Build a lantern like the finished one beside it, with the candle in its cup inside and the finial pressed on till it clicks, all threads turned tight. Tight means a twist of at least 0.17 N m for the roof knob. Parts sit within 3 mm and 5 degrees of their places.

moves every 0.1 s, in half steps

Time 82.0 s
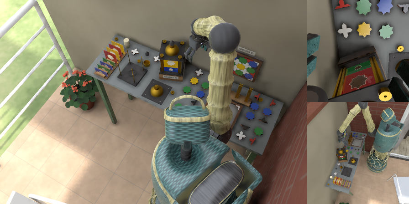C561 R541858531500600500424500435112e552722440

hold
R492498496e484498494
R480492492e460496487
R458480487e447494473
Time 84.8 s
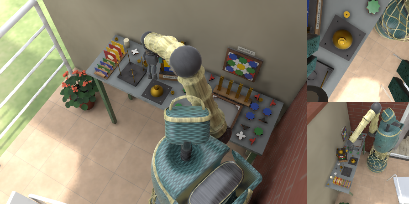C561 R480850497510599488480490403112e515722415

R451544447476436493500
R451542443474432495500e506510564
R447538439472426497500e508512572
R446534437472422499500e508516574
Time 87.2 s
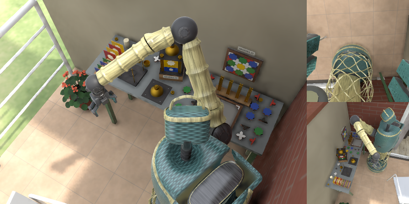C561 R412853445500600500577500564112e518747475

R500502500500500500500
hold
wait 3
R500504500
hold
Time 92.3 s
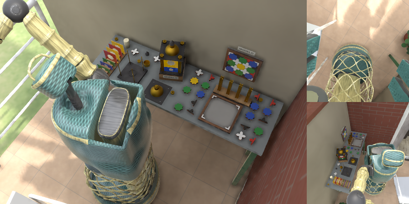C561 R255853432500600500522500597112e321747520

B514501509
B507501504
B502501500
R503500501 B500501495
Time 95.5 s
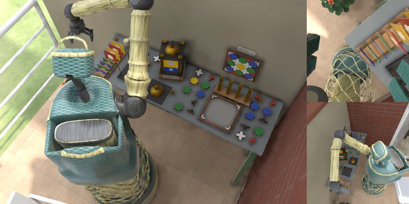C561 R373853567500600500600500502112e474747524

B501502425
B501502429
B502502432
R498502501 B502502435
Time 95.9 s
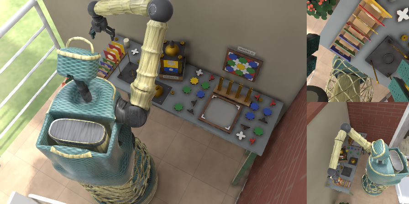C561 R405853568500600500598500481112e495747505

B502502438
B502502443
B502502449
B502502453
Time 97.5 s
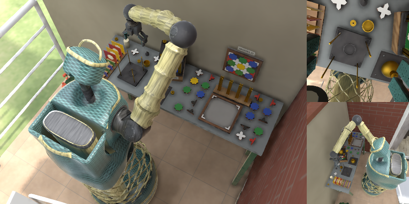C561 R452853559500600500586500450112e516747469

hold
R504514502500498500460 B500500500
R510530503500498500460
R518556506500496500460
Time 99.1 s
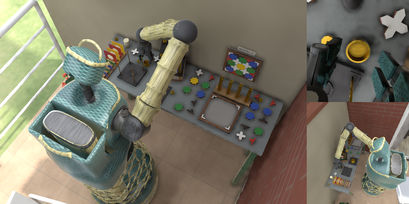C561 R463905563500600500591499458060e520769492

hold
hold
R499500498
hold
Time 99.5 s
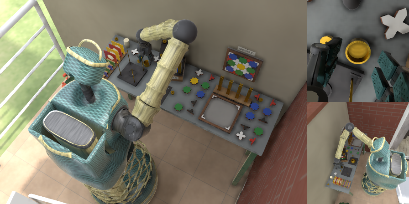C561 R463906563500600500591500458060e520769493

hold
R500512500
R501524502
R501532502
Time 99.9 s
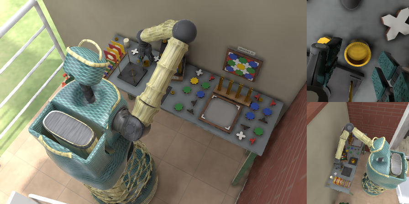C561 R463909563501600500591499458060e520770494

R500534500
R500532500
R500526500
R500514500
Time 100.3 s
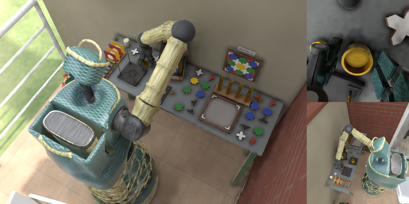C561 R463914563500600500591499458060e519773497

hold
hold
R498502501500500500480
R498502501
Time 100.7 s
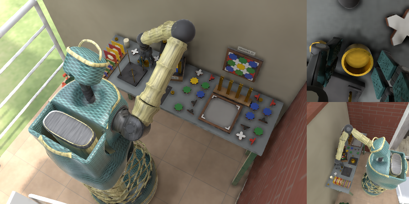C561 R463915563500600500591499458054e518773497

hold
hold
hold
R500502500500500500495
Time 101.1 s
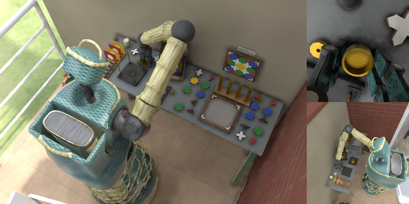C561 R463915563500600500591499458043e518773498

hold
hold
R500486500
R500466500
R499434498
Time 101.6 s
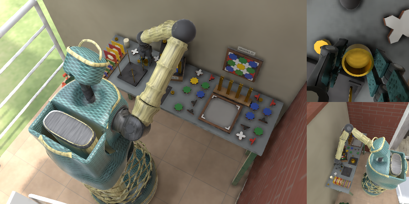C561 R463910563500600500591500458043e519771496

R499410498500500500500e517462454
R500396500e519460447
R500396500e514460446
R492398496e506460449
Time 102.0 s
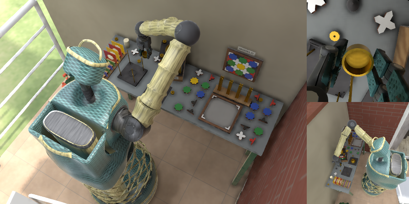C561 R463887563500600500591500458043e522762485

R483402488e500458452
R465420471500504500500e486458460
R447446458500508500500
R433476446500510500500
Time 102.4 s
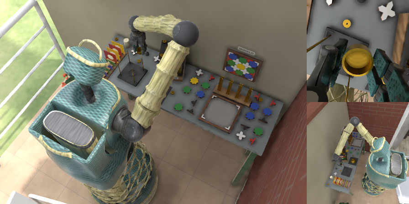C561 R454872556500600501589500455043e519753476

R423502441497510500500
R431528445497510500500
R447546458498508501500
R466558473
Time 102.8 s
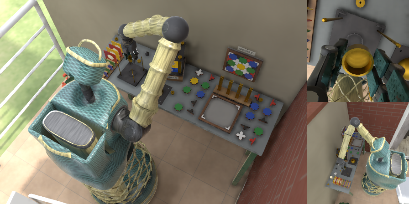C561 R441878545501600500586499449043e509747477

R481562485
R489564493
R493566495
R499564498
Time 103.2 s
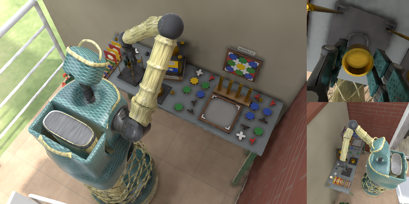C561 R439892544500600499586499449043e504750485

R502564499e483522536
R500554500e485520532
R499540498e486514524
R499520498e491506512
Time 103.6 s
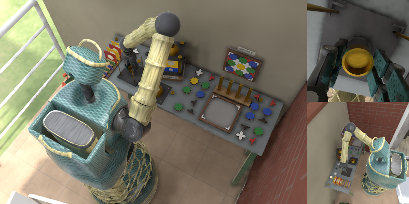C561 R439902544500600499586500449043e500755492

Re497502502
hold
hold
R498512501502500499500
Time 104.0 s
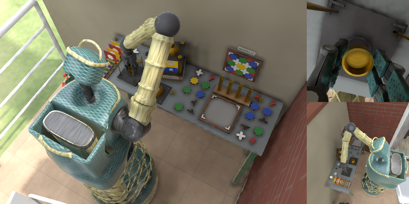C561 R439902544500600500586500449043e500755492

R498524501503502498500
R498534501
R498536501502500499500
R500530500
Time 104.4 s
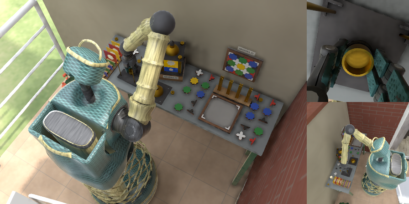C561 R439909544501600501586499449043e495756496

R502520499
R500510500
hold
hold
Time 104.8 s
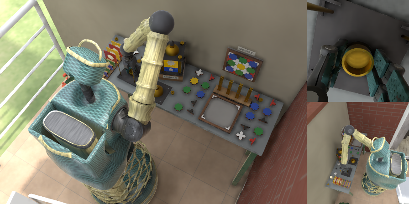C561 R439911544501600501586499449043e493757497

R500502500500500500514
hold
hold
hold
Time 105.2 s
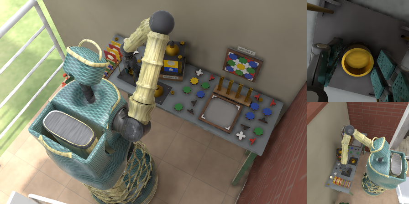C561 R439911544501600501586499449058e494757497

R500494500
R500480500
R499456498
R499426498
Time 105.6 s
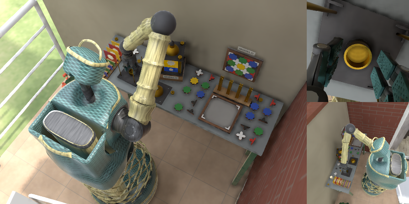C561 R439904544502600501586499449058e495755494

R500408500
R500400500
R499402508e538474445
R494406522e531484458
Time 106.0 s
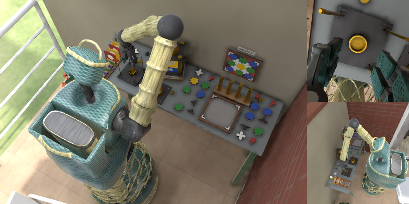C561 R439885544501600502586500449058e503748481

R493426533500512500494
R492452545500530500500
R487474555500548500500
R486490567500560500500
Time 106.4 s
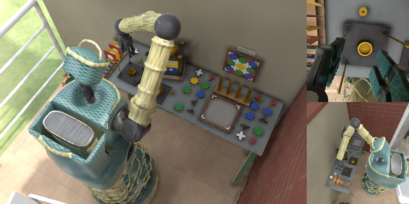C561 R437873553501600501574500432052e500745479

R486500577500564500500
R485508588501568502500
R483512592501568502500
R481514593500568500500
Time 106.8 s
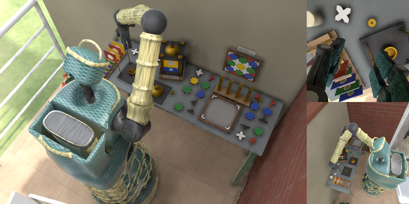C561 R433874574501600500526500403052e485746488

R481514593500568500500
R481512593503568500500
R485512585503568500500
R489516570503566500500
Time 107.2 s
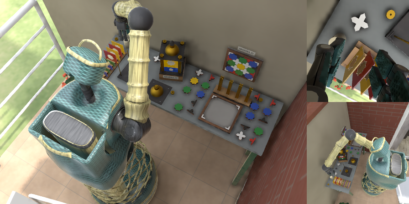C561 R430876591501600499481500402052e470752499

R490522556503556500500e464530536
R490530549502544499500e491540540
R495546542502528499500e509548544
R496566534e520556545
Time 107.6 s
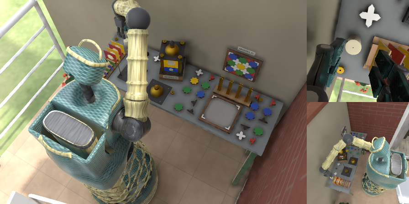C561 R428884603501600500449500414052e466760508

R496566524
R497552510e513536526
R498530501e515522513
R500514500501500502500e511508504
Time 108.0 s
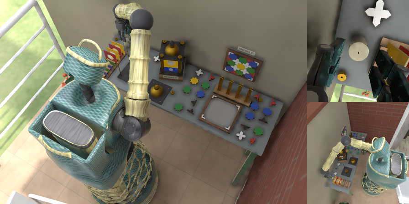C561 R427893605501600500449501414052e469769514

hold
R500500500
hold
hold
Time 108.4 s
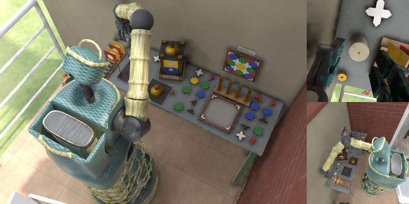C561 R428893605500600500449500414052e469769514

R500516497
R500532497
R500542497
R502542499e512526516
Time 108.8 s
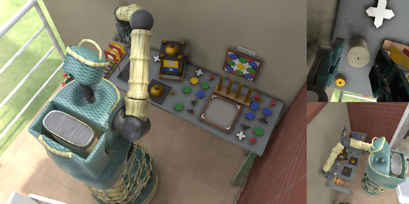C561 R428900605500600500449500414052e469771516

R500538497e526532517
R502532499e521526514
R500520500
hold
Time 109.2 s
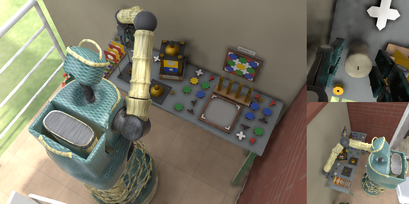C561 R428905605500600500449500414052e473776519

hold
R502500499500500500481
hold
hold
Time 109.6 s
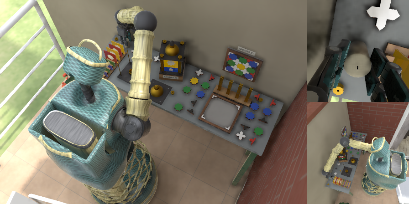C561 R428905605500600500449500414036e473776519

hold
hold
hold
R500484500
R500462500
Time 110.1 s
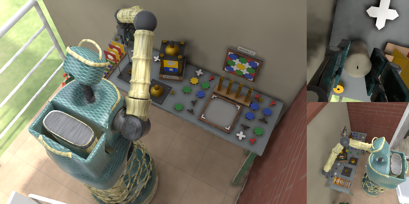C561 R428902605500600500449500414035e473776518

R499430498
R499408498
R500392497
R502390493
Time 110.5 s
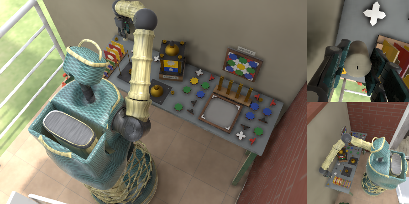C561 R428882605500600501449501414035e474766511

R506400475e517448454
R509412453e524442443
R515436425e527438433
R516458404e530438428
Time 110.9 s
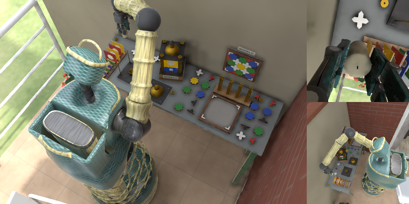C561 R430865592500600501449501414035e478753499

R517478392
R521488390
R521492387
R521494387
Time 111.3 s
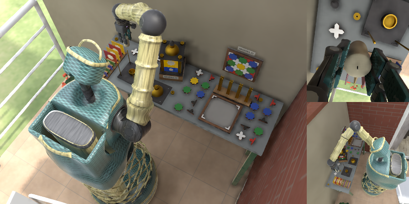C561 R435861569500600501449501414035e484741482

R521500390
R518508397
R516524416
R512540437
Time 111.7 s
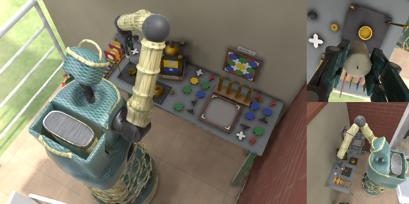C561 R438864548500600501449501414035e488733468

R506554459e505504506
R504562476e497512522
R503568488
R501568494
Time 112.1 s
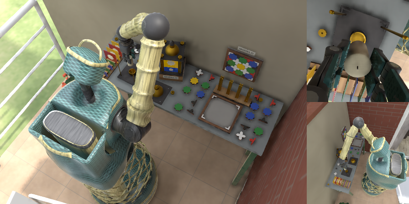C561 R439878544500600500449500414035e487735471

R499568498
R500566500
R500558500
R500542500
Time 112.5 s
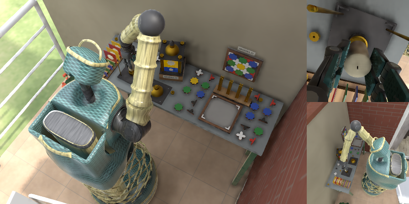C561 R439891544500600500449500414035e483739480

R499524498
hold
hold
hold
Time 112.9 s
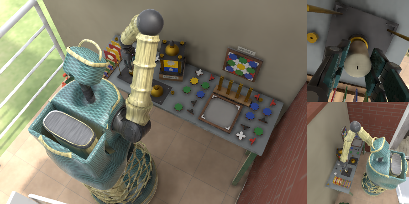C561 R439892543500600500449501414035e481740482

R500510500
R500518500
R498526501
R498526501
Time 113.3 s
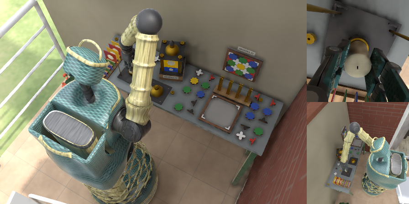C561 R439896544500600500449500414035e480742485

R500528500
R502526499
R502516499
hold
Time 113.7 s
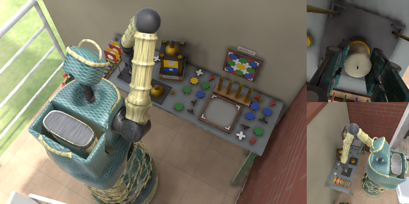C561 R439900544500600500449500414036e478744488

hold
R498502501500500500514
hold
hold
